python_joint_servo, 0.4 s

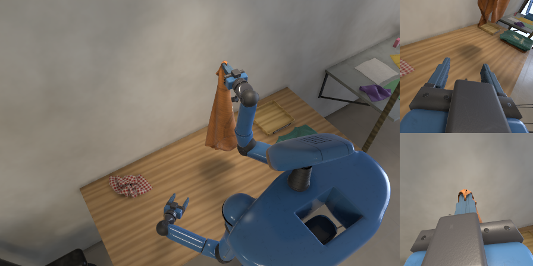R joints -22 71 113 -30 -92 -2, 645 -107 1744, 99 -14 3, -14 -99 0, 3. L joints 36 2 98 72 -91 -79, 509 266 1093, 59 -75 -30, -79 -62 0, 70. Torso joints 837. Base. Camera -347 618 2741, 56 -32 -77, -53 -85 -3
right.servo_j([-0.388, 1.242, 1.965, -0.531, -1.600, -0.033])
right.gripper.move(0.003)
left.servo_j([0.632, 0.035, 1.719, 1.263, -1.595, -1.387])
left.gripper.move(0.070)
torso.move(0.837)
base.move(0.000, 0.000, 0.000)

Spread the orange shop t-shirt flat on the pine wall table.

right.servo_j([-0.403, 1.284, 1.927, -0.576, -1.598, -0.036])
right.gripper.move(0.000)
left.servo_j([0.634, 0.033, 1.668, 1.260, -1.631, -1.449])
